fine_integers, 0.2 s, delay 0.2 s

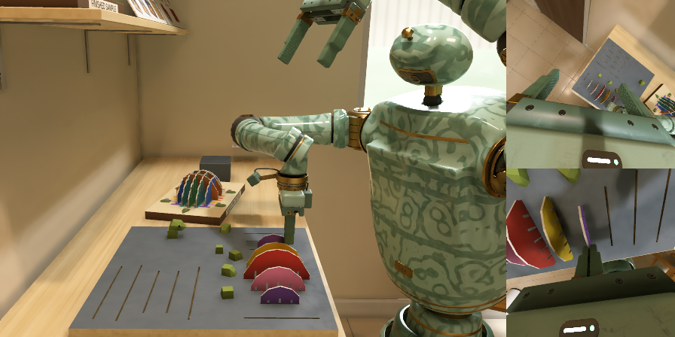R 417 -98 67, 1 0 -100, -41 -91 0, 2. L 522 107 473, 53 0 -85, 0 -100 0, 110. Base. Camera 916 751 490, -42 -87 -26, -90 43 2
41701,-9818,6692,-30707,6608,-120,187,52219,10739,47292,-30171,-19,-8634,11000,0,0,0

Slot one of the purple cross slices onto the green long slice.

41155,-17697,10472,-30636,7105,-62,48,52177,10680,47317,-30166,-18,-8637,11000,1,5,2
